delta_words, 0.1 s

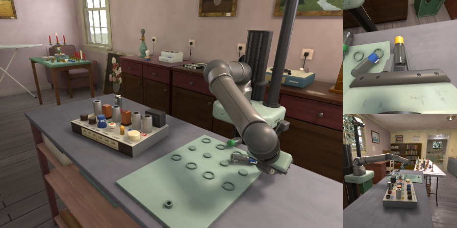R 336 415 594, 51 71 48, 68 1 -73, 29. Base. Camera 460, 1 37 93, 100 -2 0

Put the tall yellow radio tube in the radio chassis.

R left 31 up 36 away 23 tipnear 1 tipleft 5 close 29 B500500500
